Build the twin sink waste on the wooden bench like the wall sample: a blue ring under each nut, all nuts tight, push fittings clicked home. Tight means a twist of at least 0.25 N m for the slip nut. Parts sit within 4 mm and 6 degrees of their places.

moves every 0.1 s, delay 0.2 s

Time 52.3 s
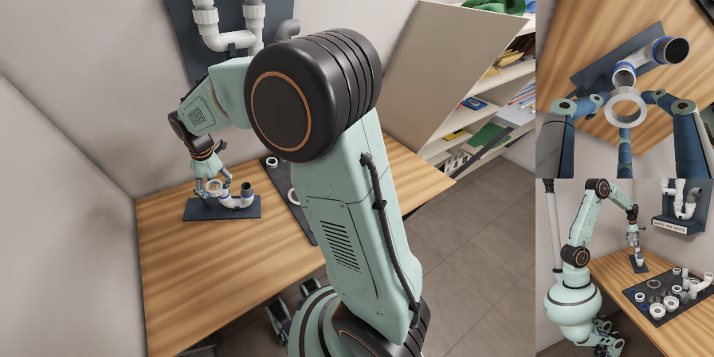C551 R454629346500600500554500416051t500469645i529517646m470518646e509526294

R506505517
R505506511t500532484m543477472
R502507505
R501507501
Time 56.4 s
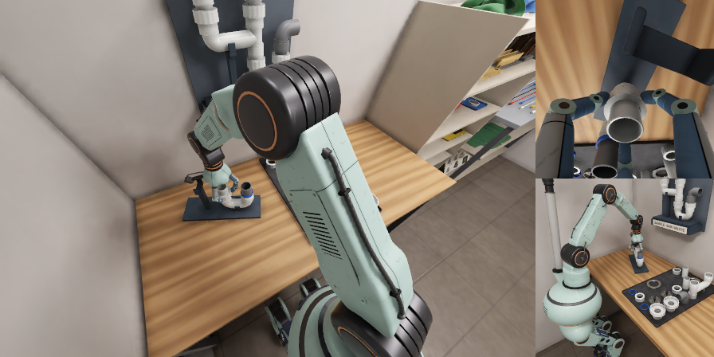C551 R457648353500600500536500593051t500468645i529517646m470518646e504534303

R500502502500560499500
R501501501500560500500
R501501501500560500500
R501501501500559499500
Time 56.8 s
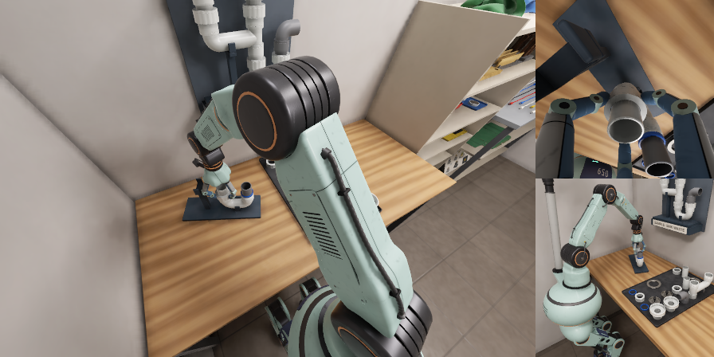C551 R457648353500600500595500530051t500468645i529517646m470517646e504534302

R501501501500550499500
R501501501500539500500
R501501500500522500500
R501501500500508500500
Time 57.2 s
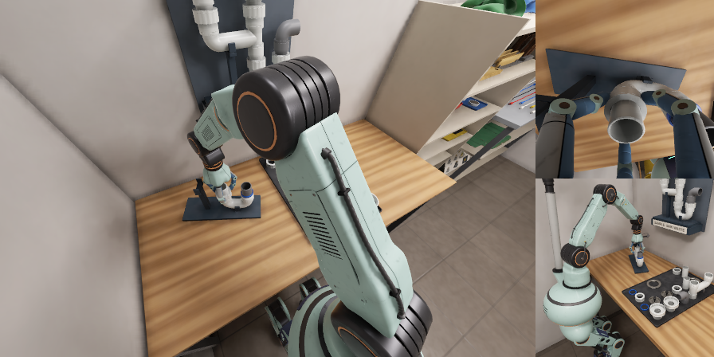C551 R457648353500600500589500454051t500468645i529518646m470517646e504534303

hold
hold
R500501500499500500500t500525490i466482482m535482482
Rt500509497i487493496m513493496
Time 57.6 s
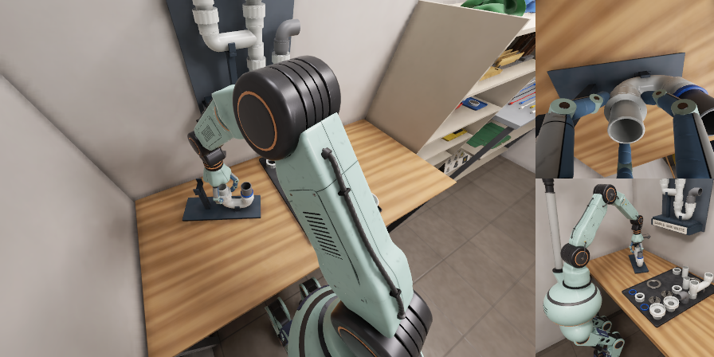C551 R457648353500600500582500442051t500468645i529518646m470517646e504534302

Rt500499500i501500500m499500500
Rt500497500i502501500m498501500
Rt500495500i504502500m497502500
Rt500493500i505503500m495503500
Rt500494501i505502501
